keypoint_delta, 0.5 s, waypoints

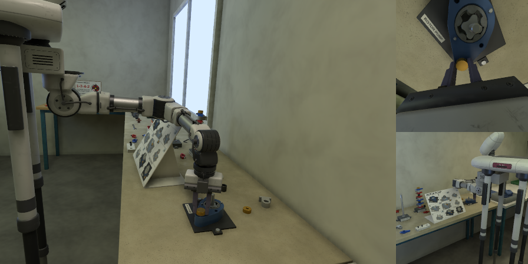R 39 399 670, 0 100 0, 100 0 -10, 27. Base. Camera 456, 2 22 98, 100 -7 0

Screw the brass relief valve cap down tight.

R500500500534500511466500489 B500500500
